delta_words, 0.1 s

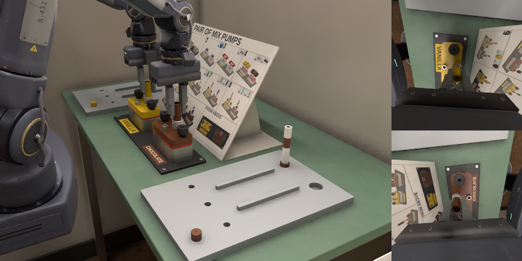R -50 338 851, 0 100 0, -88 0 -47, 20. L -143 339 1025, 0 100 0, 89 0 46, 20. Base. Camera 439, 0 42 91, 100 1 0

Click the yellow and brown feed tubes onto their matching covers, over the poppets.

R right 0 open 12 L right 0 open 12 B500500500
